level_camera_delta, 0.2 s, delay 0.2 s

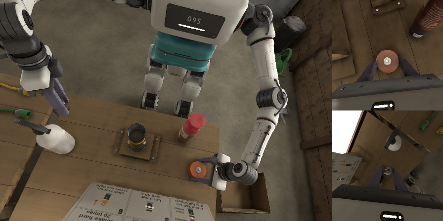R -250 520 232, 5 98 -20, -28 21 94, 37. L 250 826 78, -35 93 12, 31 0 95, 74. Base. Camera 845, 12 91 41, 99 -13 0

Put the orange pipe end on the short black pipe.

R500500500500500500463 L500457500500500500490 B500500500
